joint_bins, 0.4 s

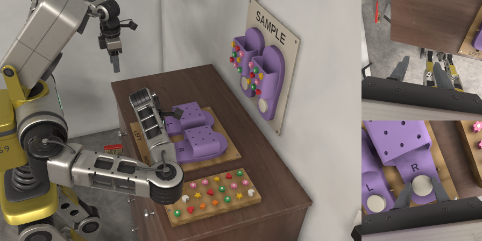R joints 85 37 -82 125 69 -100 99, 401 -118 29, 33 -9 -94, -25 -97 0, 45. L joints 139 63 -117 123 -63 94 -128, 333 252 140, 0 0 -100, -6 -100 0, 56. Torso joints 431. Base. Camera 100 -985 920, 28 71 -65, 93 -37 0

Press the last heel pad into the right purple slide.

120 128 122 126 117 134 128 81 127 127 128 126 128 128 127 129 128 128 128 128
